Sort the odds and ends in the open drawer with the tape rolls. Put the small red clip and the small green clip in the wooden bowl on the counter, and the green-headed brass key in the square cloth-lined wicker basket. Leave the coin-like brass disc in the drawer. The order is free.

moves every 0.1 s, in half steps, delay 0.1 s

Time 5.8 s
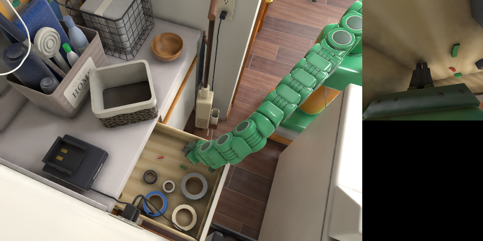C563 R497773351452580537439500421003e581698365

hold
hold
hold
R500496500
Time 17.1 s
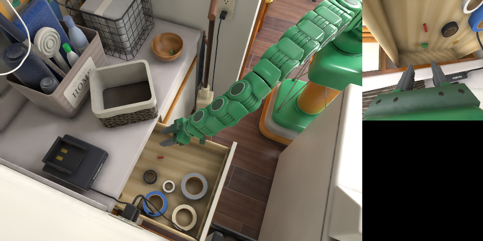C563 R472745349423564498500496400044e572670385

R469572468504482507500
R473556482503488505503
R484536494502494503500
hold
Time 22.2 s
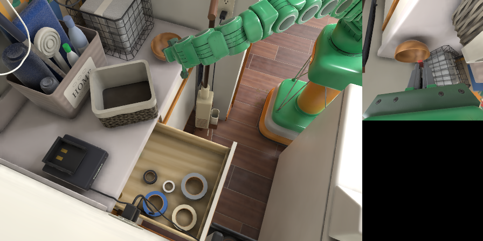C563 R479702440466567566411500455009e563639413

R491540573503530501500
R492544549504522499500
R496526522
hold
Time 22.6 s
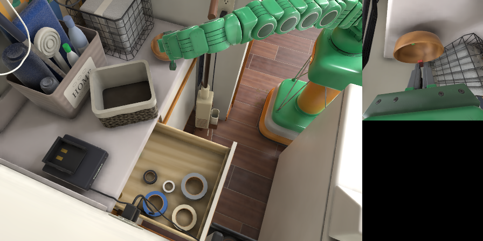C563 R477710454480566572404501473009e556652416

R499498498
hold
hold
hold
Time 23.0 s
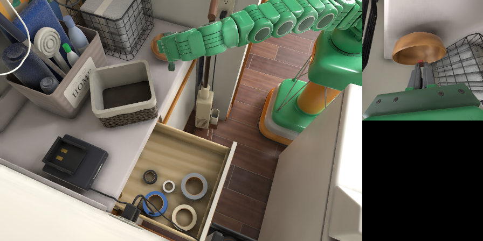C563 R477710454480566573404501473009e556652416

hold
R500498500
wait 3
R500524507499506498500
R498548516497510499500
R499554517499508498500
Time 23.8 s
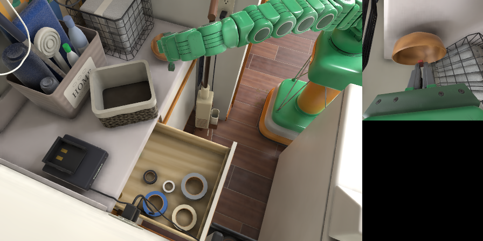C563 R477713455483566573403501476009e554656416

R500548514499506498500
R501536512
R499524510
R499514506
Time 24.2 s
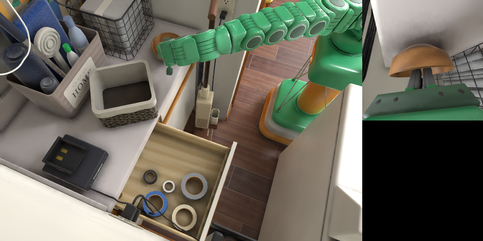C563 R477723458486567573402502479009e552662417

R501510504500500500512
hold
R500502500
hold
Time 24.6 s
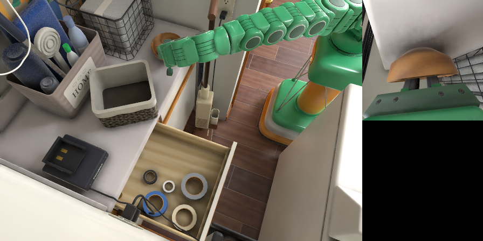C563 R477725459486567573402502479021e552663418

hold
hold
R501482494
R504464488498498501500
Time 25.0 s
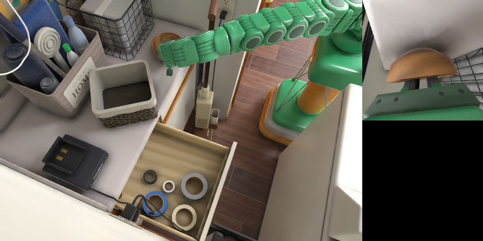C563 R477724458486567573402502479021e552663417

R507448481497496499500
R511438476496492498500
R518436469493486497500
R524432460489482498500
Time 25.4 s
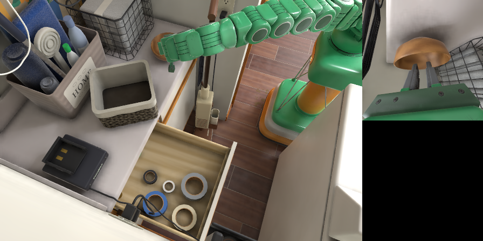C563 R479711453481569570404502472021e557648417

R533440445485480496500
R538452424481476493500
R541474410481474489500
R541486403480476487500
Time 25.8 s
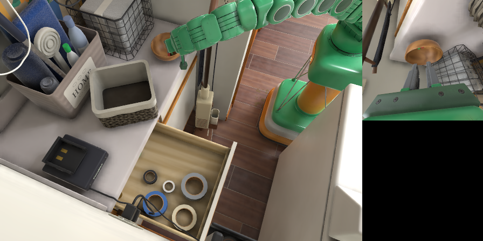C563 R487701438474578557410502456021e568629416

R540502397481476486500
R537508396484478487500
R537518396486480486500
R539526400487480484500
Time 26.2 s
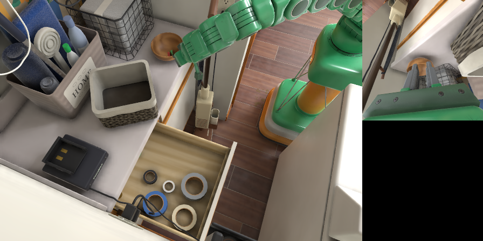C563 R495702415474587542419504441021e574624409

R540530401487480484500
R539534402487480484500
R536536402487480484500
R537538404486480486500
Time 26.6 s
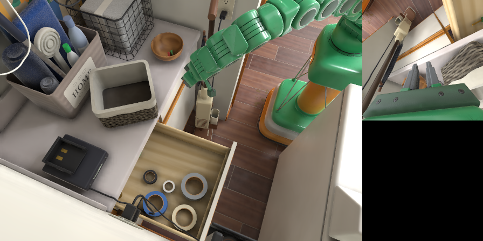C563 R504710394478593531430507429021e577627401

R537540404487482487500
R536542406487482487500
R538544405487482487500
R536546406487482487500e506540458
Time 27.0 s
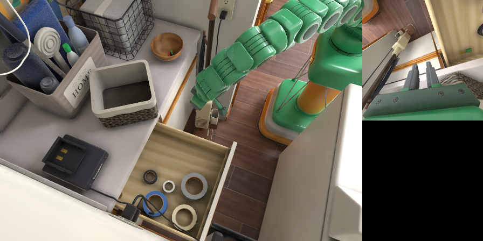C563 R512719373484597519441506420021e578632393

R535548407487482487500e505544456
R537550411487484487500
R539556417487484487500
R538562420488486489500
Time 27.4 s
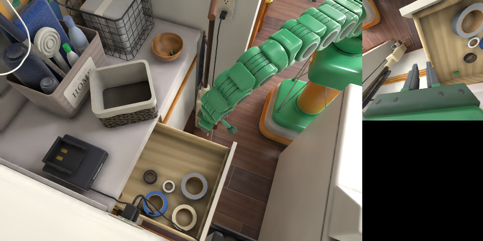C563 R520730353492599509452504412021e579642383

R535568426491488489500
R534574432492488491500
R533580442493492493500
R528578452494494494500
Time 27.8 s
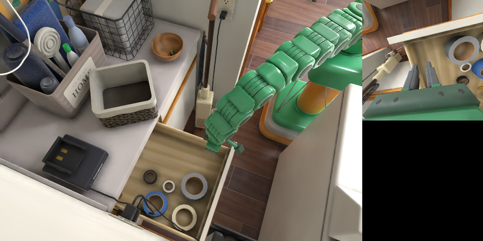C563 R527746338498600502460501408021e579656376

R520566465495496496500
R513556480
R508542490497498499500
R504530495
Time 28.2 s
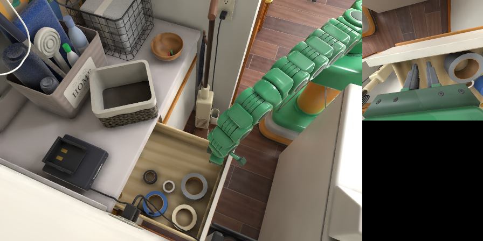C563 R530758333500600500462500407021e579665372

R504516499
R512506497
R517500493
R519498492
